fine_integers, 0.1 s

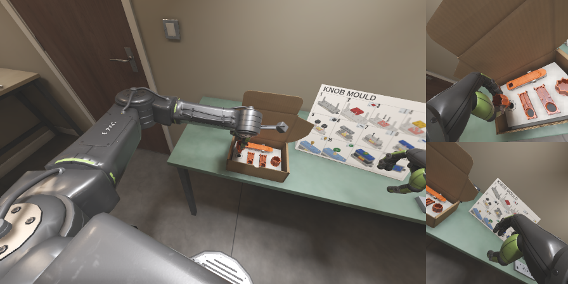R 465 -299 1059, 18 3 -98, 97 14 19, 44, tips 15 17 125, 24 76 126, 7 76 126, -10 41 66, -21 39 59. L 531 97 942, 0 0 -100, -94 -34 0, 22, tips 15 -27 124, 24 -62 126, 7 -66 125, -10 -43 56, -22 -42 51. Base. Head 24 48. Camera 95 30 1422, 61 27 -75, 41 -91 0
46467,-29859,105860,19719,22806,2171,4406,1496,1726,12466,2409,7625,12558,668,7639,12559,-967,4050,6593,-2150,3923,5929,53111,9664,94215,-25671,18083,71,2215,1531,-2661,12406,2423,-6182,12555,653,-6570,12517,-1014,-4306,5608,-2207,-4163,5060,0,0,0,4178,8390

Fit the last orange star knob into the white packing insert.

46470,-29852,105858,19719,22806,2180,4402,1509,1680,12466,2407,7630,12555,665,7644,12556,-968,4050,6599,-2124,3883,5902,53174,9673,93513,-25664,18092,0,732,1631,-4061,12006,2323,-5482,12355,553,-5770,12217,-1062,-4260,5574,-2174,-4161,5051,1,2,1,4166,8387
